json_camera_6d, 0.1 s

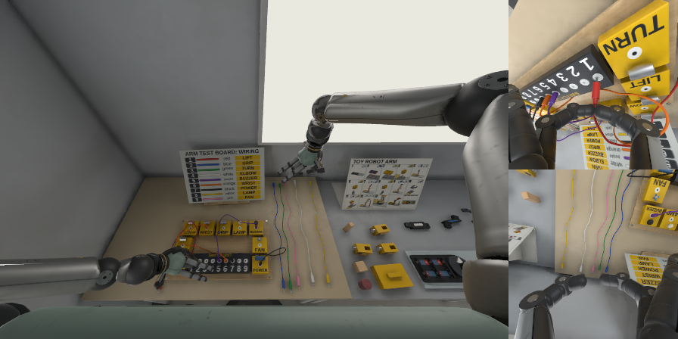R 214 17 724, 0 66 75, -97 19 -16, 16, tips 0 -18 129, 23 103 129, 0 16 130, -23 103 129. L -255 357 701, 36 29 89, -79 -41 45, 0, tips 0 10 129, 23 -104 128, 0 -5 131, -23 -104 128. Base. Head 0 49. Camera 844, 0 -66 -75
{"right": {"position": [0.214, 0.017, 0.724], "rotation": [0.250, 0.730, -0.636, -0.968, 0.189, -0.164], "gripper": 0.016, "thumb": [0.000, -0.018, 0.129], "index": [0.023, 0.103, 0.129], "middle": [0.000, 0.016, 0.130], "ring": [-0.023, 0.103, 0.129]}, "left": {"position": [-0.255, 0.357, 0.701], "rotation": [-0.493, 0.866, -0.080, -0.794, -0.410, 0.449], "gripper": 0.000, "thumb": [0.000, 0.010, 0.129], "index": [0.023, -0.104, 0.128], "middle": [0.000, -0.005, 0.131], "ring": [-0.023, -0.104, 0.128]}, "base": [0.000, 0.000, 0.000], "head": [0.001, 0.851]}

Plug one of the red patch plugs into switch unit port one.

{"right": {"position": [0.214, 0.017, 0.724], "rotation": [0.250, 0.730, -0.636, -0.968, 0.188, -0.165], "gripper": 0.016, "thumb": [0.000, -0.018, 0.129], "index": [0.023, 0.103, 0.129], "middle": [0.000, 0.016, 0.130], "ring": [-0.023, 0.103, 0.129]}, "left": {"position": [-0.258, 0.364, 0.699], "rotation": [-0.484, 0.874, -0.044, -0.793, -0.416, 0.446], "gripper": 0.000, "thumb": [0.000, 0.003, 0.125], "index": [0.023, -0.105, 0.127], "middle": [0.000, 0.007, 0.123], "ring": [-0.023, -0.104, 0.128]}, "base": [0.000, 0.000, 0.000], "head": [0.004, 0.851]}
